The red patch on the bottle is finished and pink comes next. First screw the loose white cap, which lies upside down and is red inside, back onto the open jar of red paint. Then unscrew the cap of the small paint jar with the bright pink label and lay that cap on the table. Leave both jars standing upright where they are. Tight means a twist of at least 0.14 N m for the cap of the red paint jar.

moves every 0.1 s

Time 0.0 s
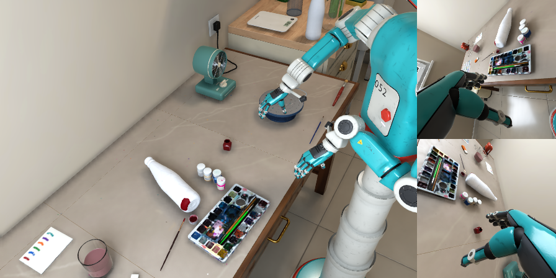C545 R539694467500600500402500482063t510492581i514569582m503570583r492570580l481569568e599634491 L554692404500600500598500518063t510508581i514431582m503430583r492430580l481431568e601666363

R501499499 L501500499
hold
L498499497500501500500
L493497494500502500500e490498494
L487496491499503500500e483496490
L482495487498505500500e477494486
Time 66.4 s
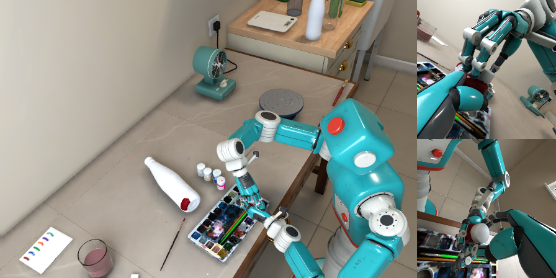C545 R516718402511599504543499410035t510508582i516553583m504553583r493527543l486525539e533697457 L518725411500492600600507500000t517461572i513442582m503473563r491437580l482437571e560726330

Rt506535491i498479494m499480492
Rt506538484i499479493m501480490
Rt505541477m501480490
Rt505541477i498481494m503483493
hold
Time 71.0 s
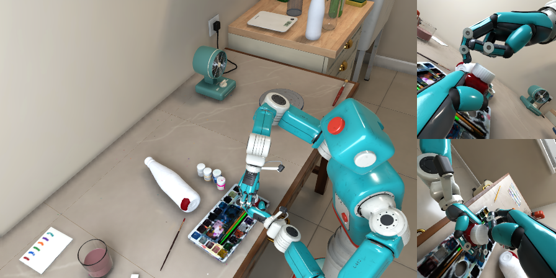C545 R516718403510599504446509416000t523555560i515556577m498557581r493527543l486525539e540688466 L518725411500492600600507500000t517461572i513442582m503474562r491437580l482437571e560726330

Ri499499503m503497502
Ri499495503
Rt501500500i499497503m502499501
Rt504500499m501500500
Rm501500500
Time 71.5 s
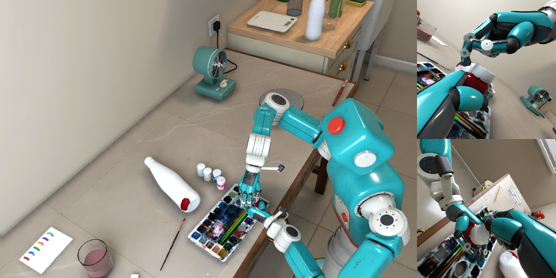C545 R516718402510599504446509416000t525555559i514555582m502555583r493527543l486525539e540688466 L518725411500492600600507500000t517461572i513442582m503474562r491437580l482437571e560726330

Rt501500500
Rt498500501
Rt496500501
hold
R501499500t502499499
Rt504500498
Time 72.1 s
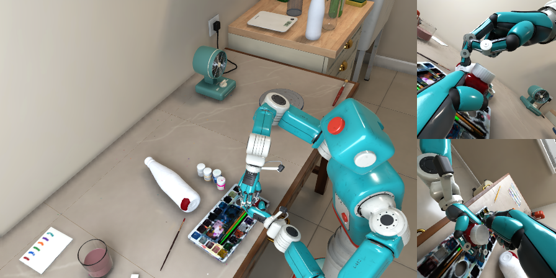C545 R516718403510599504446509416000t524555560i514555583m502555583r493527543l486525539e540688466 L518725411500492600600507500000t517461572i513442582m503474562r491437580l482437571e560726330

Rt504500499
Rt501500500
Rt498500501
R501498500t492475519i502501500m502501500
R501494500t485453523
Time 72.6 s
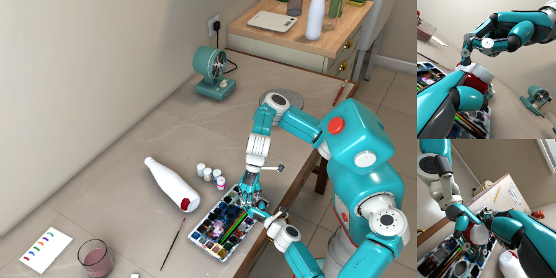C545 R516717403510599504446509416000t527552563i514555583m503555583r493527543l487526539e540688466 L518725411500492600600507500000t517461572i513442582m503474562r491437580l482437571e560726330

R502490500499498500500t485458520
R502488500499495500500t488468508l499500500
R501490501498491500500t488474502l500501500
R501494501496486500500t494489499
R501498502495482500500t497497499
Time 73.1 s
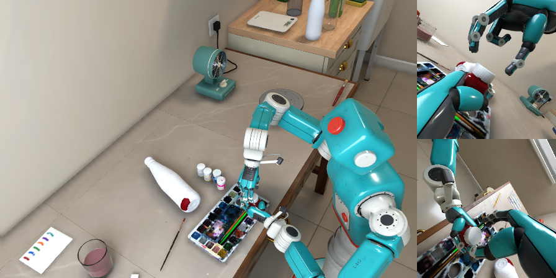C545 R516713403510599502458506410042t510504582i516556583m504555583r493527543l486526539e540688466 L518725411500492600600507500000t516461572i513442582m503474562r491437580l482437571e560726330

R501499502495479500500t499502500
R501499501495479500500
R501500501495479500500
R501500501496482500500
R501500500497487500500
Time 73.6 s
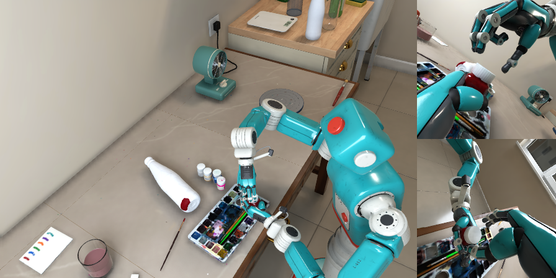C545 R516713403511599497490498400040t510506582i516556583m504555583r493527543l486526539e538693466 L518725411500492600600507500000t516461572i513442582m503474562r491437580l482437571e560726330

R502500500498492500500
hold
hold
hold
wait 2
R501502500500500499500
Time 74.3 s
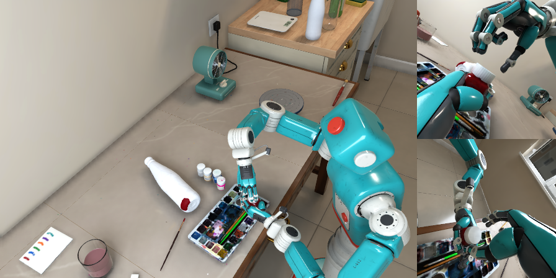C545 R516713403511599496500496400040t510506582i516556583m504555583r493527543l486526539e537694465 L518725411500492600600507500000t516461572i513442582m503474562r491437580l482437571e560726330

R501505500e500501500
R502508500499500499500e500503501
R502510500498500499500e500505502
R501509500
R501506500
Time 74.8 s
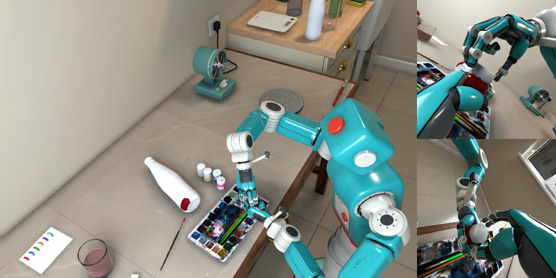C545 R516717403513599494500494400040t510506582i516556583m504555583r493527543l486526539e538696466 L518725411500492600600507500000t516461572i513442582m503474562r491437580l482437571e560726330

hold
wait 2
Rt504510500i498490500m498490500
Rt504521500i499490502m498486501
Rt506534492i498479494m499480492
Rt505535487i499479493m500480490
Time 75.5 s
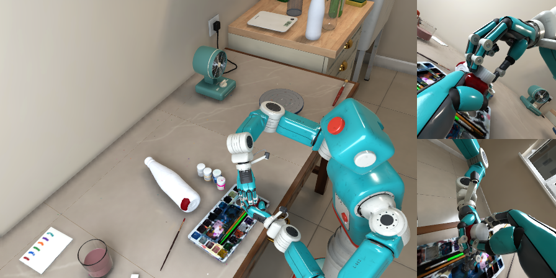C545 R516718403513599494500494400023t513515583i515549584m502547584r493527543l486526539e538696466 L518725411500492600600507500000t516461572i513442582m503474562r491437580l482437571e560726330

Rt505542475i499479493m501480490
Ri499482495m503481489
hold
Ri495479493
R502500499m503480487
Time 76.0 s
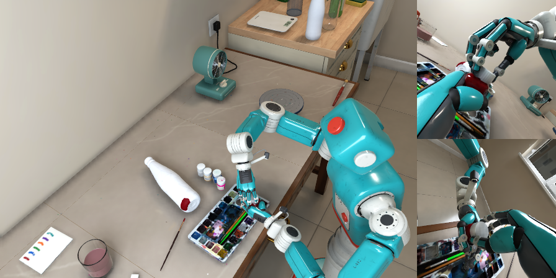C545 R516718403513599494500494400021t514517583i518549584m500546582r493527543l486526539e538696466 L518725411500492600600507501000t516461572i513442582m503474562r491437580l482437571e560726330

Rm503480488
hold
hold
R502500500502516499500
R502500500504533497500
R502499500505540497500
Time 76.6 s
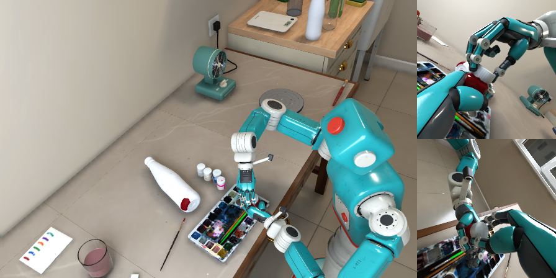C545 R516718403514599494478498403022t511517583i516549584m502548582r493527543l486526539e539694468 L518725411500492600600507500000t517461571i513442582m503474562r491437580l482437571e560726330

R502500499504538498500
R501500499502524499500
R501500500501510500500
R500500500
hold
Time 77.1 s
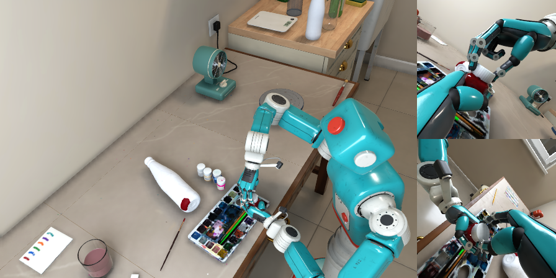C545 R516718403513599494445502417020t502518582i517547583m503548582r493527543l486526539e541691470 L518725411501491600600506500000t517460571i513442582m503474562r491437580l482437571e560726330

Rt514532485i497485495m500482492
Rt505512498i499495499m500494498
Rt500499500i500501500m500501500
Rt500497500i499504500m499503500
Rt500496499i499506500m499505500
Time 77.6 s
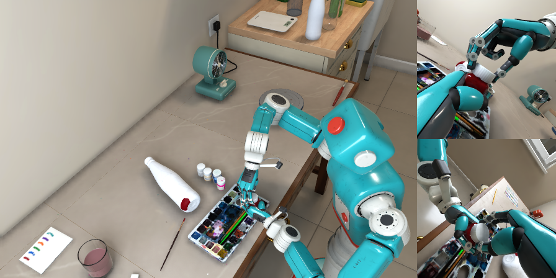C545 R516718403513599494445502417023t502515583i518548583m504549582r493527543l486526539e541691470 L518725411501491600600506500000t517461571i513442582m503474562r491437580l482437571e560726330

Rt504486498i499512499m500513500
Rt506489499i499508499m501508500
Rt506493500i499502499m501502500
Rt504500500i499498500m501496500
hold
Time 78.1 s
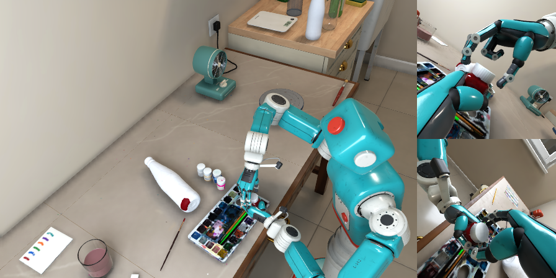C545 R516718403513599494445502417043t508504582i516557582m504557582r493527543l486526539e541691470 L518725411500492600600507500000t517461571i513442582m503474562r491437580l482437571e560726330

Rt501502500i499499500
hold
R502499500500502499500
R502499500501506499500
R501499500501510500500e501493497
